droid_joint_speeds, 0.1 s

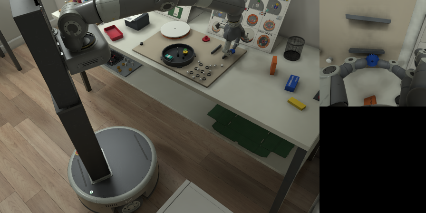R joints 19 78 29 45 -48 66 -40, 820 -96 880, 9 4 -99, 91 41 10, 24, tips 0 -26 158, 30 110 168, 0 22 160, -30 111 168. Torso joints 881. Base. Camera -29 -1152 1847, 24 65 -72, 90 -43 -9

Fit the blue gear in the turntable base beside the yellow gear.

[0.13, -0.52, -0.04, 0.90, 0.09, -0.41, 0.74, 0.94, 0.000, 0.000, 0.000, 0.000, -0.026, 0.016, 0.000, 0.000, 0.000, 0.000, -0.022, 0.016, 0.000, 0.000, 0.000, 0.00]
